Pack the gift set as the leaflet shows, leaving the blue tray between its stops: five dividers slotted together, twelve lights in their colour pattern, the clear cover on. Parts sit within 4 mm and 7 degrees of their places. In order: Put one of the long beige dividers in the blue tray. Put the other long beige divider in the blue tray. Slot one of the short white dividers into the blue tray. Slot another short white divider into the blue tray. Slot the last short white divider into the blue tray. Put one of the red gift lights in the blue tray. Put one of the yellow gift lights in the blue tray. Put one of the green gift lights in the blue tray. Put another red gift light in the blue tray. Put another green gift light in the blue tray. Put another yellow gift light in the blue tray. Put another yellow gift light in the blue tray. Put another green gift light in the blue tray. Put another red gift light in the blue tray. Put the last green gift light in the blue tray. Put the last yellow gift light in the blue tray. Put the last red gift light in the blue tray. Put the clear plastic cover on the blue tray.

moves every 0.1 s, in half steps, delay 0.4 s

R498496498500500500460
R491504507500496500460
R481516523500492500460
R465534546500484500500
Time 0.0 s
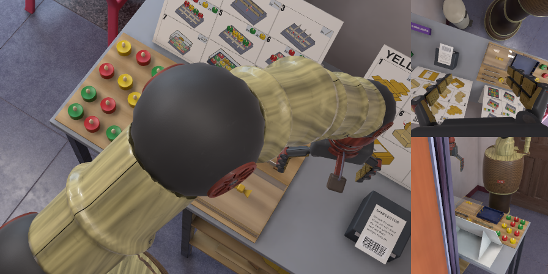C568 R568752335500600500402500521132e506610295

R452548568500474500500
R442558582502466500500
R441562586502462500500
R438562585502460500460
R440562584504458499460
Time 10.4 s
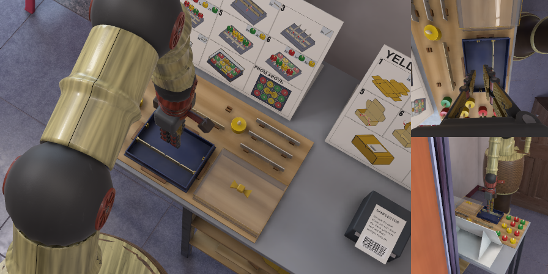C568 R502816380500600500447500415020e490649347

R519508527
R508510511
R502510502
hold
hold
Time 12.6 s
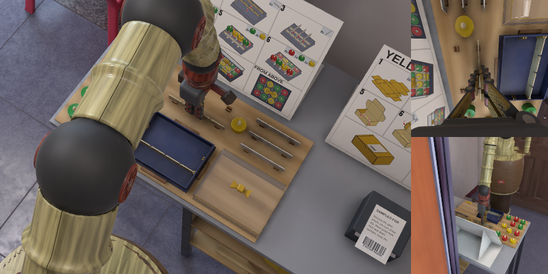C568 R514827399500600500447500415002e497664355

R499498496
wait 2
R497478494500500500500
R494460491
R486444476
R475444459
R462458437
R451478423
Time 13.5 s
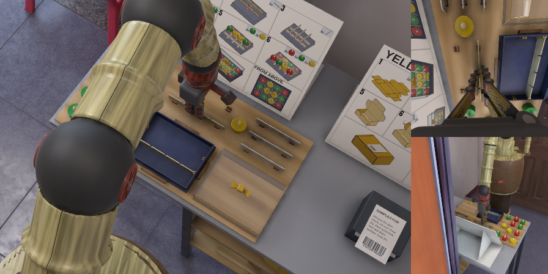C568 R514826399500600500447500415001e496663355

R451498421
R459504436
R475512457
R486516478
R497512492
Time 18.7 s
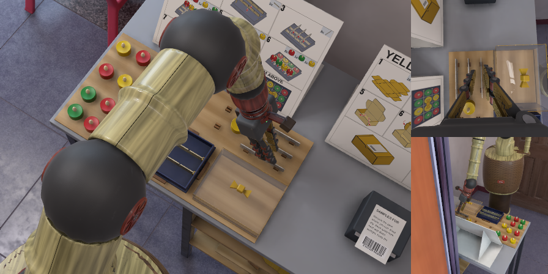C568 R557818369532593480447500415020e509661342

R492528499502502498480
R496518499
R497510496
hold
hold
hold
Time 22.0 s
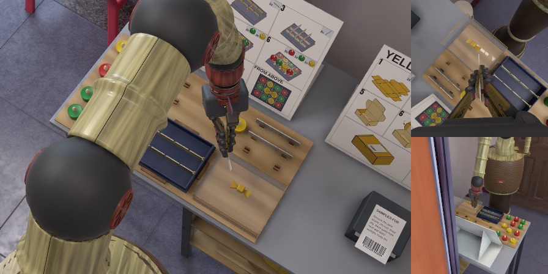C568 R529809368507593463401501485001e500655345

R436536494500556502500
R459538494500542502500
R481530497502526502500
R495520497502512502500
R499510496
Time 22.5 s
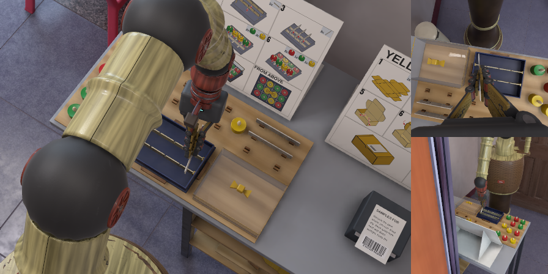C568 R510813367487593465408501538001e498656346

hold
hold
hold
R498500498500500502500
R498504498501500504500
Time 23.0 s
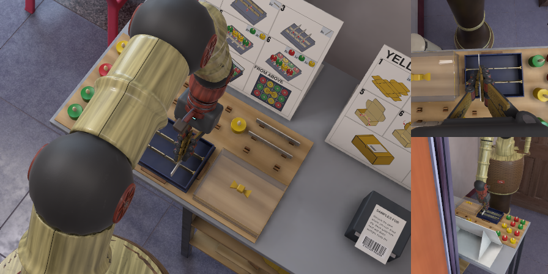C568 R506819367480593468415500553001e500661347

R497506496501500504500
R499508496501500504500
R499508496
R499508496
R498508498
R498508498
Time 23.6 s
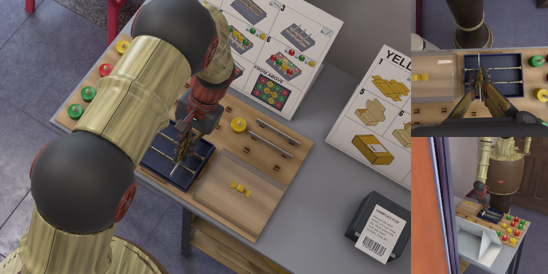C568 R506820367478592469415498553001e501662348

R498508498
R500508498
R500508498
R500508498
R498506498
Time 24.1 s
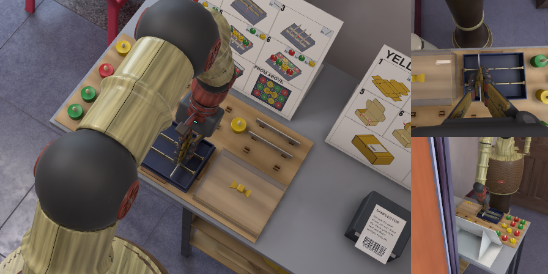C568 R506823367478592469415497553001e501664348

hold
hold
hold
R500498498
hold
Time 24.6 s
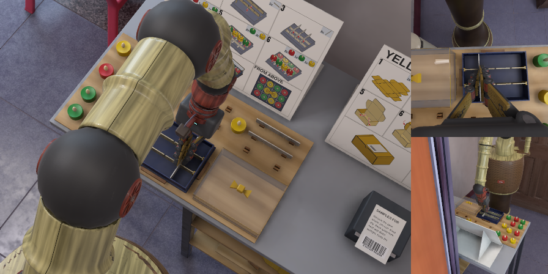C568 R506825367478592468415497553001e502666349

hold
R498498498
R500496498
hold
hold
hold
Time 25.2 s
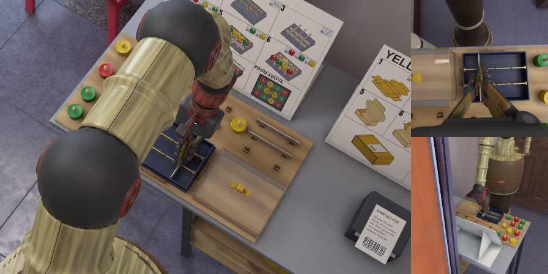C568 R506825367477592469415497553001e502666349

R500498498500500500510
R498498498500500500503
R498496498500500500514
R498486498500498500500
R500468498500496500500
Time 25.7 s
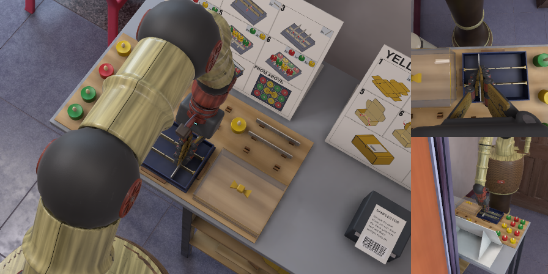C568 R506825367478592469415497553001e502666349

R514450502502482498500
R535440507502464498500
R558448511500448500500
R575464516500440500500
R584482519500436498500
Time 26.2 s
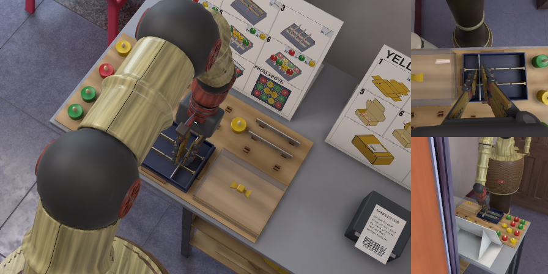C568 R506821367478592468414497551018e501662348

R584490517500434498500
R581496515500434498500
R579496514501432496500
R579498514501432496500
R579496512501432496500
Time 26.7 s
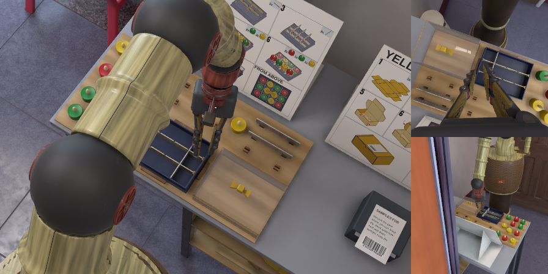C568 R520812370493593463401497512020e501658347

R583498513502434498500
R585498513502434498500
R585504513501438496500
R579512512501442496500
R558520509502456498500
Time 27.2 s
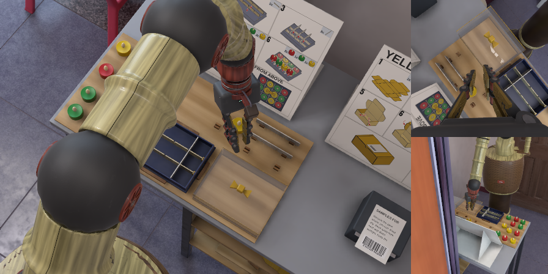C568 R541812374515593466410498457020e504660347

R533522505502470498500
R512518502502484498500
R502512498
hold
R497500496
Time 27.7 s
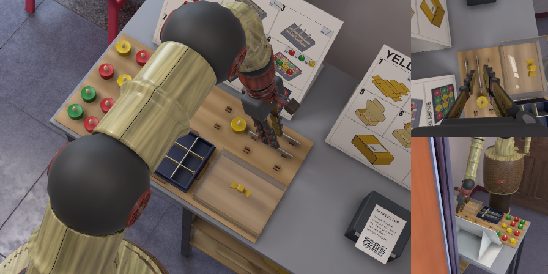C568 R560815377529593478441499419020e510662345

hold
hold
hold
R491512497
R485528494
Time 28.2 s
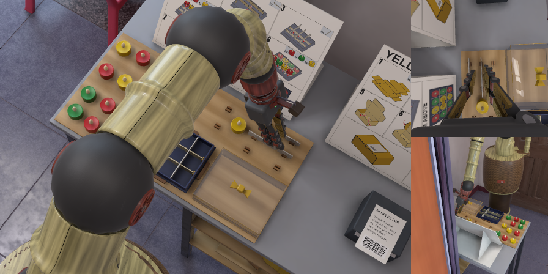C568 R562818378532593480447500415020e511664345

R483536493
R492528499500500498480
R496518499
R497510496
hold
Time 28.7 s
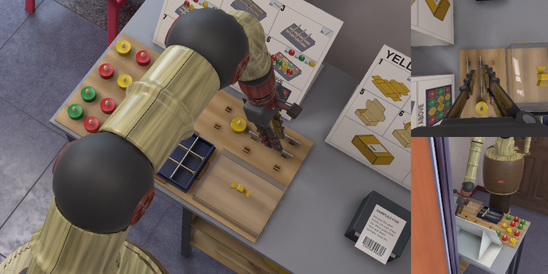C568 R561821377532593480447500415020e511666346

hold
hold
hold
hold
hold
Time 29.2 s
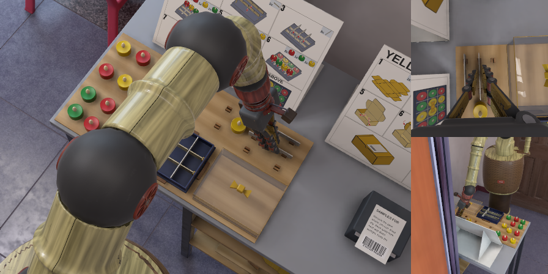C568 R560826377532593480447500415008e511671347

R498474498500502500500
R494452499500506500500
R478428499500520500500
R455426497500538500500
R429436497500554500500
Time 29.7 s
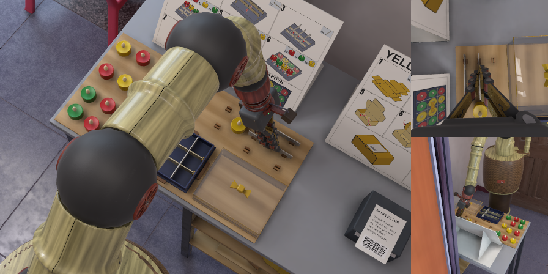C568 R560826377532593480447500415001e511671347

R408456494498564502500
R398476494498568502500
R400486494498570502500
R401494491498570502500
R403496491498570502500
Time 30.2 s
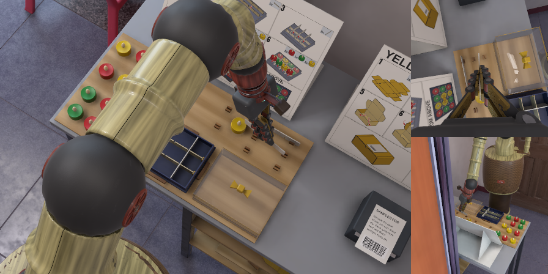C568 R553812377527593474429501429001e506659346

R403496491500568502500
R401498491500568502500
R399502490500570502500
R397508488500570502500
R405522489500562502500
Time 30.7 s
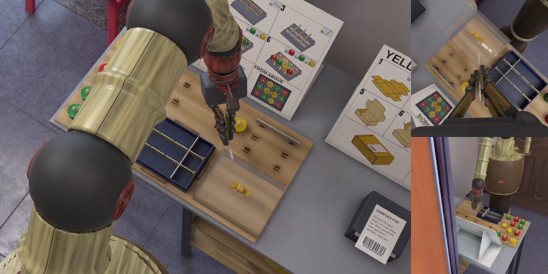C568 R528809376508592463402501480001e499657349

R421534490501552504500
R450538494501538504500
R477534496502524502500
R493522497502512502500
R499510496
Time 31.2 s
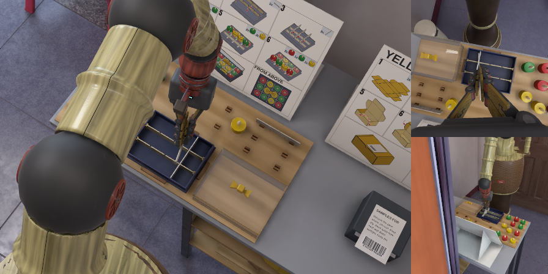C568 R504811374488593465407501536001e493656349

R500502498
hold
hold
hold
hold
